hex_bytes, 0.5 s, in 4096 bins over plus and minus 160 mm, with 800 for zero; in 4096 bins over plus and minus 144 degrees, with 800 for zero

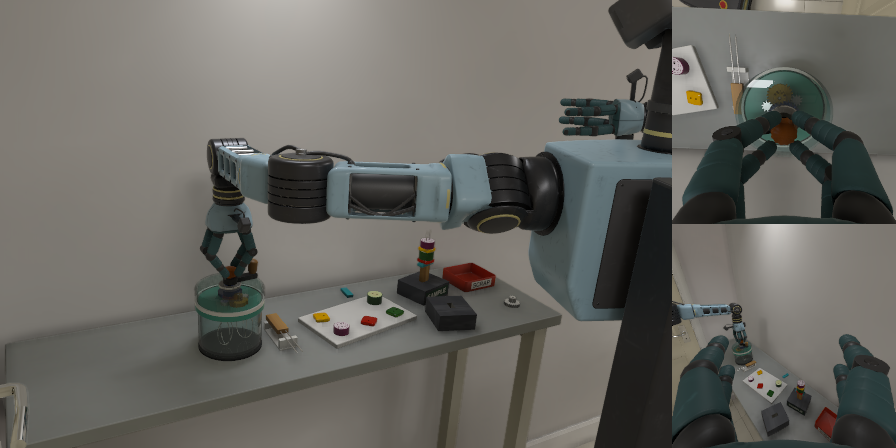R 473 171 1221, -96 7 28, 27 -2 96, 112, tips 19 -66 131, 19 66 131, -19 66 131, -19 -66 131. L -185 476 1098, 0 100 0, -88 0 -48, 10, tips 20 16 130, 19 -10 131, -19 -16 130, -19 14 130. Base. Camera 648, 2 33 95, 100 -5 0

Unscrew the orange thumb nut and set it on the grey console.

8008008008008008000008008008008008008008008008008008008007FC8007FB7FF7FEB5DEEE800800800800800800800800800800800800800800800
